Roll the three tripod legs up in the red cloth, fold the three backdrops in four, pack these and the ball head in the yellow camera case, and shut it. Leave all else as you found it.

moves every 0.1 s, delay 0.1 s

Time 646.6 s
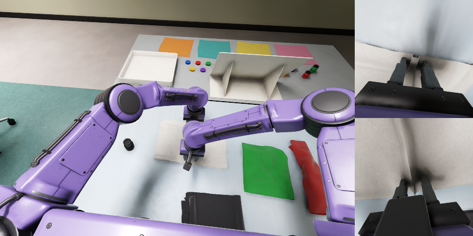C554 R519672316500600500599500490035e585569300 L523672358500600500599500490033e469573311 E506554

L500503500499500500500
hold
L500504500
hold
L500503500499500500503
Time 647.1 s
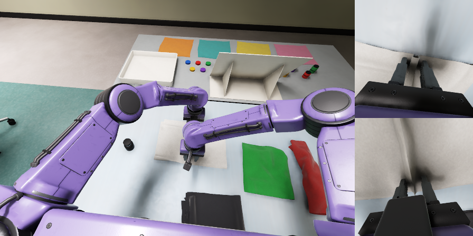C554 R519672316500600500599500490035e586569300 L523672358500600500599500490033e469574311 E506554

hold
hold
L500504500500500500497
hold
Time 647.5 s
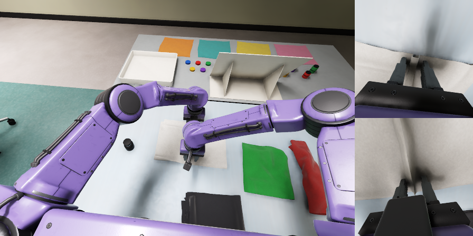C554 R519672316500600500599500490035e586569300 L523672358500600500599500490036e469574311 E506554

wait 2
L500503500
hold
L500503500499500500503
hold
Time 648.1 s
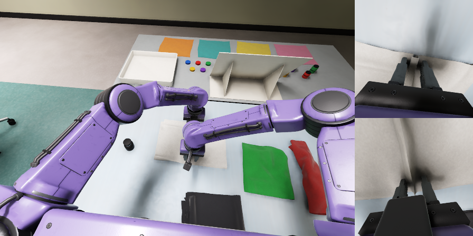C554 R519672316500600500599500490035e586569300 L523672358500600500599500490033e469573311 E506554

L499504500499500500497
hold
hold
L500503500
